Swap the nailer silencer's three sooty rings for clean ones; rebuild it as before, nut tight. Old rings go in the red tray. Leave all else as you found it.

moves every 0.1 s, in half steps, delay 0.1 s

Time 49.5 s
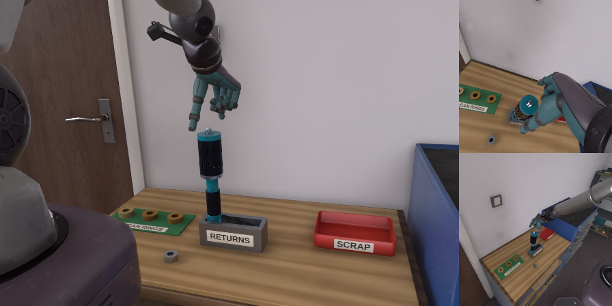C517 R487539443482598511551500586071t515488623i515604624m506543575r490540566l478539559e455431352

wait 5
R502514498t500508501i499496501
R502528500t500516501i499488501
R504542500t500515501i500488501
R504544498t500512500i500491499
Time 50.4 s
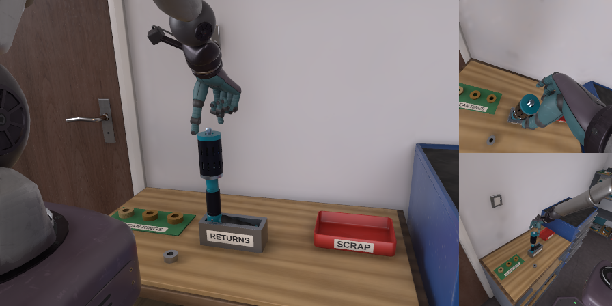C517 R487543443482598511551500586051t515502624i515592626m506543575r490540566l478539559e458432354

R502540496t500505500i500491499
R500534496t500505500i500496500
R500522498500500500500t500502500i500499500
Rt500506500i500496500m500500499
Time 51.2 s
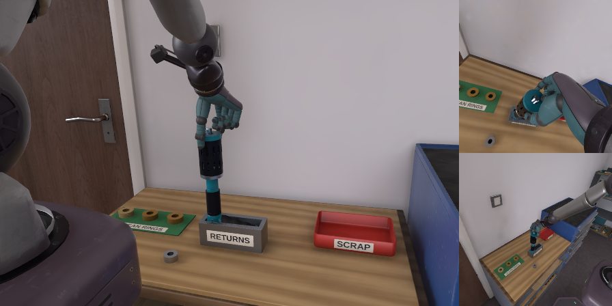C517 R487550443482598511551500586035t515512624i515581625m506544574r490540566l478539559e464435356

Rt500503500i500495500m500500501
Rt500504500i500495500
Rt500502500i500498500
Rt501507499i501493499m500500498r500500499l501500499
Rt501513498i501487498m500500497r500500497l501500497
Rt501514498i501486498m500500497
Rt501515498i502484498m500500497r500500497l501500497
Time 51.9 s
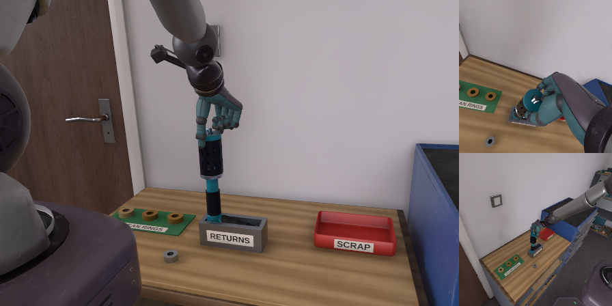C517 R487550443482598510551500586030t515515624i515577625m506543573r490540565l479539558e464435356

Rt501515498m500500497r500500497
Ri502485497m500500497r500500497l500500498
Rm500500497r500500497l500500498
hold
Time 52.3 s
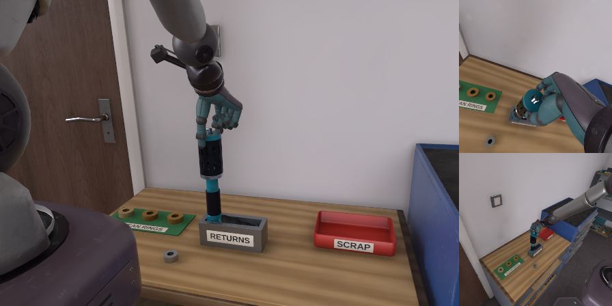C517 R487550443482598511551500586030t515515624i516576626m506544568r490540560l479540554e464435356

Rm500500497r500501497l500501498
R500486498
R500462498t501516498m500500497l500501498
R500434498
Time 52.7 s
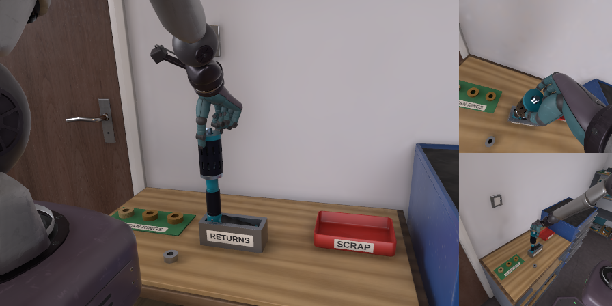C517 R487549443482598510551500586030t515515624i516576625m506544565r490541557l479541552e462434356

R500414496m500501498r499501499l500501499
R500402496
R500396496
R502394496r500502499
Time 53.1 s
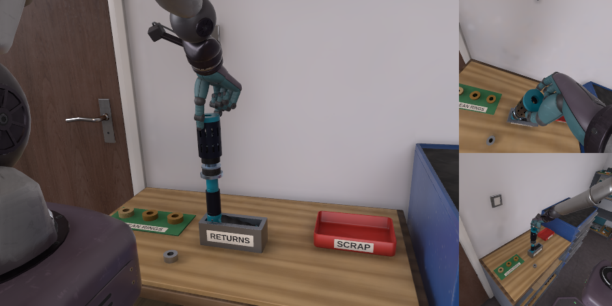C517 R487538443482598511551500586030t515515624i515576625m506544563r490541556l478541551e455431352

R505398490
R510418475
R521452452
R529498428
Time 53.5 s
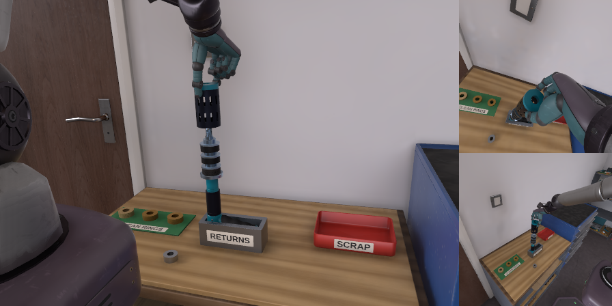C517 R488520441482598511551500586030t515515624i515576625m506545563r490543556l478542551e448427342

R536544413
R534580411
R534602415e542504502
R529608426e555508511
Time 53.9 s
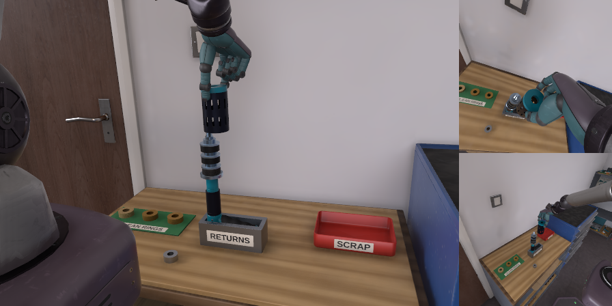C517 R493525430482598511551500586030t515515624i515576625m506545563r490543556l478542551e451425338

R524606440
R521600452
R516592459
R513586465e566526526
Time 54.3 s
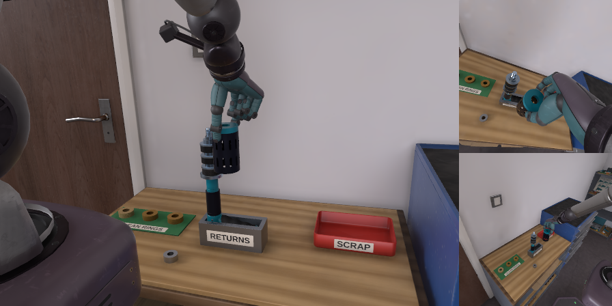C517 R497542420482598511551500586030t515515624i515576625m506545563r490543556l478542551e462427340

R509580471e534526549
R508586475
R508602475
R512620475
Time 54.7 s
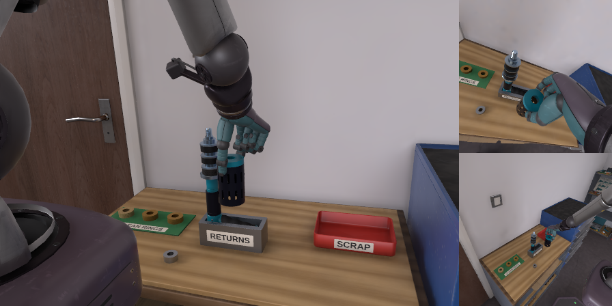C517 R498557415481598510551501586030t515515624i515576625m506545563r490543556l478542551e470432346

R512632479
R510628483e527596619
R505614488t502516498e525592599
R503594492500500498500e521580576
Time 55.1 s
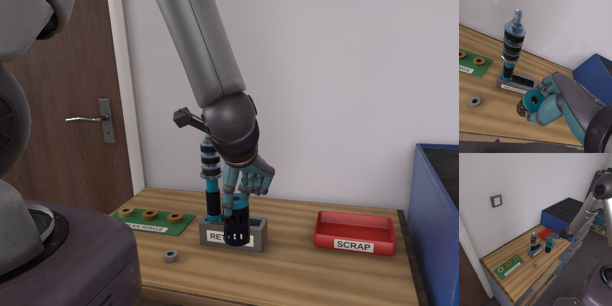C517 R500577412481598510551501586030t515515624i515576625m506545563r490543556l478542551e474444366

R500572496e515566558
R500552496t501509499i501492499e510548539
Rt500501500i500499500
Rt499498500i500502500
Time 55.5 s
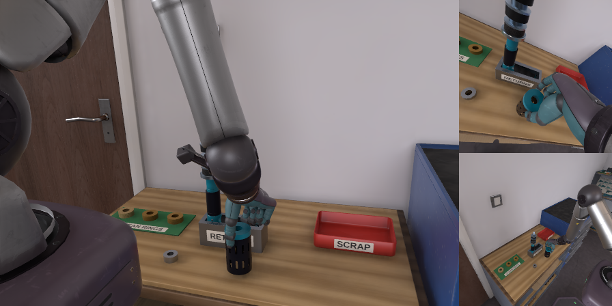C517 R500592411482598510551500586031t516515625i516576625m506545563r490543556l478542551e477457378

Rt499496500i500504500
Rt500492500i500509500m500499502r500499502l500499501
Rm500499506r500498504l500499504
Rt500496500m500499508r500499503l500499503
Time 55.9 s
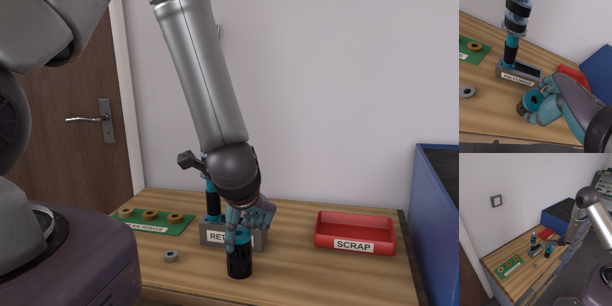C517 R500593411482598510551500586038t515510625i515582625m506544563r490543556l478541551e477458378

Rm500500506r500499506l501499505
Rt500501500m500500505l500500503
R500500498r500500504l500500503
Rm500500502r500500502
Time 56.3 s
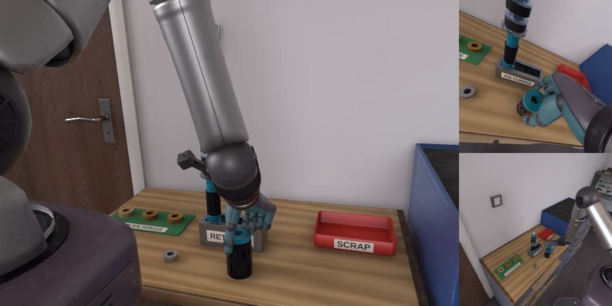C517 R500593411482598510551500586043t515507625i515586625m506543572r490541563l478540557e477458378

Rr500500502
Rm500500501l501500501
hold
R500496498
R500478498r500499501l500499501
